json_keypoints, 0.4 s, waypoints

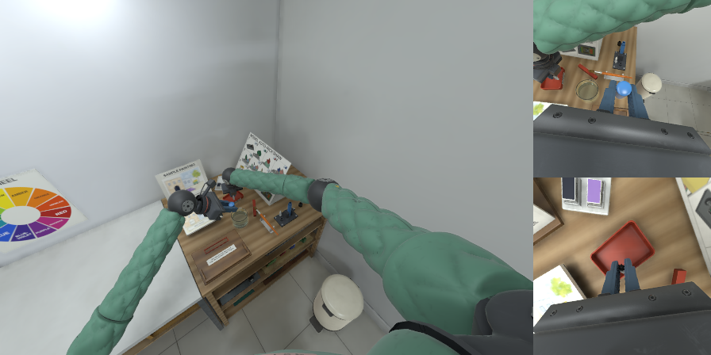R 952 26 62, 28 4 -96, 15 -99 1, 10. L 663 21 301, 28 -73 -62, -93 -36 0, 21. Base. Camera 147 -14 929, 72 -15 -68, -20 -98 0
{"right": {"points": [918.3, 21.9, 176.7, 949.7, 41.1, 61.5, 954.1, 11.7, 61.6]}, "left": {"points": [628.6, 108.9, 375.7, 643.6, 13.8, 301.3, 681.6, 28.5, 301.3]}, "base": [0.0, 0.0, 0.000]}

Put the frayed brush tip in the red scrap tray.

{"right": {"points": [924.2, 18.7, 156.9, 954.7, 37.3, 41.6, 958.9, 10.4, 41.6]}, "left": {"points": [628.6, 108.8, 375.8, 647.7, 15.4, 301.2, 677.6, 27.0, 301.2]}}
